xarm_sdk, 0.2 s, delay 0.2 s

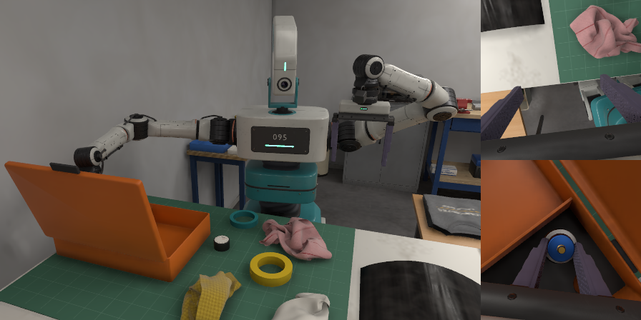R 509 -498 39, 21 15 -97, 59 -81 0, 41. L 322 242 281, -1 0 -100, -13 -99 0, 126. Base. Camera 1317 96 629, -92 -19 -34, -19 98 -1
right.set_servo_cartesian([508.5, -497.8, 39.0, 179.9, -15.1, 36.2])
right.set_gripper_position(271)
left.set_servo_cartesian([322.2, 242.4, 280.7, -179.9, 0.3, -7.4])
left.set_gripper_position(839)
base.move(0.0, 0.0, 0.0)

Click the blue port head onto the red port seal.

right.set_servo_cartesian([510.0, -498.2, 41.1, 179.8, -15.1, 36.2])
right.set_gripper_position(205)
left.set_servo_cartesian([323.1, 242.0, 280.4, -179.9, 0.3, -7.4])
base.move(0.0, -0.1, 0.0)
